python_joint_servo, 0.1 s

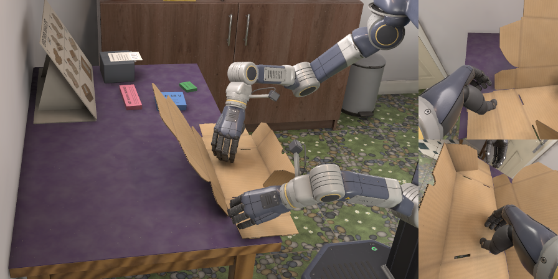R joints 23 49 -51 73 58 -74 -35, 563 -60 17, 0 0 -100, 47 88 0, 29, tips 15 23 123, 20 67 124, 4 68 124, -13 71 122, -28 73 110. L joints 35 34 -24 78 49 -71 12, 605 225 51, 9 -64 -77, -99 -14 1, 36, tips 15 -21 124, 21 -72 126, 4 -72 125, -13 -73 122, -28 -75 109. Torso joints 497. Base. Camera 968 1250 876, -21 -83 -51, -98 21 7
right.servo_j([0.399, 0.854, -0.887, 1.267, 1.017, -1.294, -0.617])
right.gripper.move(0.029)
right.move_thumb(0.015, 0.023, 0.123)
right.move_index(0.020, 0.067, 0.124)
right.move_middle(0.004, 0.068, 0.124)
right.move_ring(-0.013, 0.071, 0.122)
right.move_little(-0.028, 0.073, 0.110)
left.servo_j([0.617, 0.601, -0.416, 1.369, 0.849, -1.231, 0.210])
left.gripper.move(0.036)
left.move_thumb(0.015, -0.021, 0.124)
left.move_index(0.021, -0.072, 0.126)
left.move_middle(0.004, -0.072, 0.125)
left.move_ring(-0.013, -0.073, 0.122)
left.move_little(-0.028, -0.075, 0.109)
torso.move(0.497)
base.move(0.000, 0.000, 0.000)

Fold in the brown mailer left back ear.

right.servo_j([0.400, 0.830, -0.895, 1.246, 1.013, -1.269, -0.642])
right.gripper.move(0.014)
right.move_thumb(0.015, 0.032, 0.122)
right.move_index(0.021, 0.066, 0.124)
right.move_middle(0.004, 0.067, 0.124)
right.move_little(-0.028, 0.072, 0.110)
left.servo_j([0.564, 0.692, -0.406, 1.204, 0.888, -1.168, 0.161])
left.move_thumb(0.015, -0.022, 0.124)
left.move_little(-0.027, -0.075, 0.109)
torso.move(0.495)
